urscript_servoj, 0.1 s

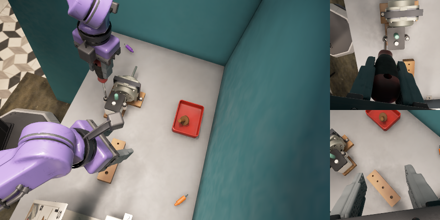R joints 105 61 85 101 81 72 -24, 592 -209 227, 42 41 -81, 70 -72 0, 60. L joints 121 8 69 74 -24 -102 -26, 521 -15 230, 0 0 -100, 89 -45 0, 32. Torso joints 748. Camera 640 -404 788, 9 46 -88, 99 6 13
servoj([1.8264, 1.0645, 1.4897, 1.7629, 1.4162, 1.2503, -0.4261]) # right
rq_move(92) # right
servoj([2.1105, 0.1337, 1.1999, 1.2852, -0.4222, -1.7807, -0.4603]) # left
rq_move(169) # left
set_torso([0.748])

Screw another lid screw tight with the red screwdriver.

servoj([1.8265, 1.0656, 1.4899, 1.7635, 1.4166, 1.2503, -0.4267]) # right
servoj([2.1415, 0.0911, 1.1584, 1.2103, -0.3567, -1.7949, -0.3306]) # left
rq_move(252) # left
